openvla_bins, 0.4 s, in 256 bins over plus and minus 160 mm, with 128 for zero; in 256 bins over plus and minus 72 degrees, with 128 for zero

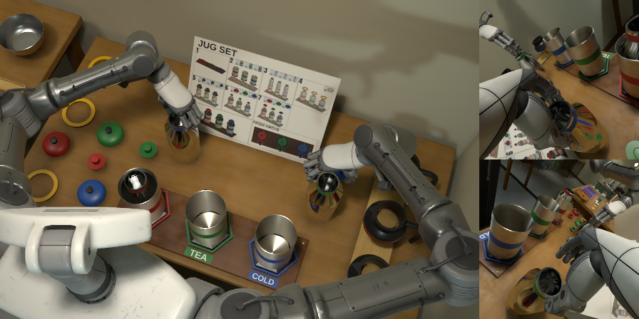R 226 47 1397, 0 42 91, -99 -16 7, 75, tips 11 5 134, 25 97 136, 7 97 136, -11 97 132. L -166 -110 1512, 0 42 91, -77 -58 27, 53, tips 13 -16 134, 25 -84 135, 7 -86 135, -11 -85 131. Base. Camera 1528, 0 -42 -91

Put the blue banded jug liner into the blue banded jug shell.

128 128 128 128 128 128 186 128 128 128 128 128 128 128 128 128 128 128 128 129 128 128 128 128 128 86 130 104 121 127 140 126 128 133 126 128 129 128 128 128 128
